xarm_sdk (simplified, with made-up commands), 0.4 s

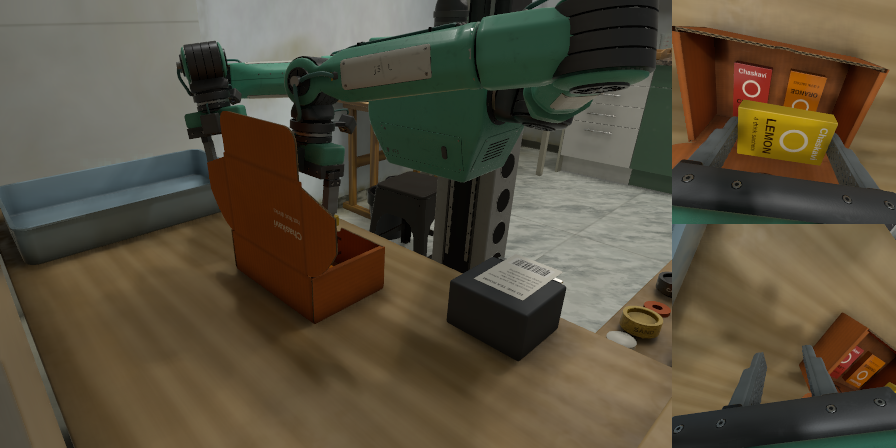R 549 -158 147, 0 21 -98, -69 71 16, 40. L 551 97 129, 13 0 -99, 1 100 0, 93. Base. Camera 976 649 423, -60 -68 -41, -74 67 -2
right.set_servo_cartesian([549.1, -158.2, 147.1, 170.9, 8.4, -137.3])
right.set_gripper_position(312)
left.set_servo_cartesian([551.4, 96.6, 129.4, 179.9, 7.5, 179.2])
left.set_gripper_position(718)
base.move(0.0, 0.0, 0.0)

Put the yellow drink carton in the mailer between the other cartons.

right.set_servo_cartesian([548.8, -157.9, 147.2, 171.0, 8.3, -137.4])
left.set_servo_cartesian([557.0, 81.8, 117.4, 179.8, 7.8, 178.6])
left.set_gripper_position(706)
base.move(-0.1, -0.2, 0.0)
